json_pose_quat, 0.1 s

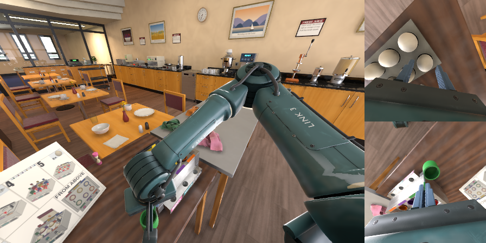R 325 -15 196, 26 1 -96, -7 100 -1, 4. L 352 696 57, 0 0 -100, 96 -28 0, 55. Base. Camera 115 -30 584, 82 -29 -49, -33 -94 0
{"right": {"position": [0.325, -0.015, 0.196], "rotation": [0.134, -0.035, 0.990, 0.002], "gripper": 0.004}, "left": {"position": [0.352, 0.696, 0.057], "rotation": [0.001, -0.801, -0.599, -0.001], "gripper": 0.055}, "base": [0.000, 0.000, 0.000]}

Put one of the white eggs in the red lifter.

{"right": {"position": [0.355, -0.018, 0.239], "rotation": [0.127, -0.198, 0.972, 0.026], "gripper": 0.006}, "left": {"position": [0.353, 0.697, 0.046], "rotation": [-0.002, -0.800, -0.599, -0.003], "gripper": 0.052}}
